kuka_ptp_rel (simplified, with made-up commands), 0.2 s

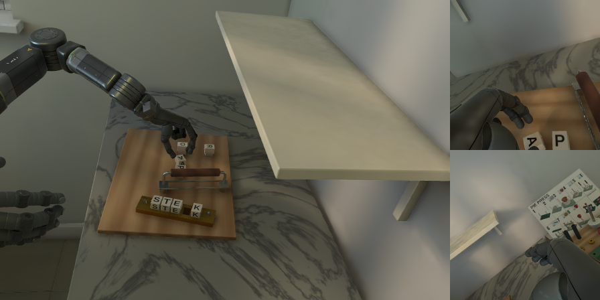R joints 121 61 -46 143 -101 90 -36, 370 -136 349, 52 78 -35, 83 -56 -1, 96, tips 15 -12 123, 21 106 124, 4 106 125, -13 107 122, -28 104 102. L joints 134 72 -122 115 59 -60 85, 551 352 68, 24 -19 -95, -87 -47 -13, 32, tips 15 -23 124, 24 -70 125, 6 -71 125, -10 -40 66, -21 -39 60. Torso joints 175. Base. Camera 578 -512 691, 9 82 -57, 99 -2 13

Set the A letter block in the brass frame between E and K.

L: PTP_REL {A1 -1.22, A2 0.15, A3 -0.21, A4 0.32, A5 -1.48, A6 0.70, A7 1.05}
L: GRIP(31.6)
L: SET_middle({middle_x -0.1, middle_y 0.9, middle_z -0.4})
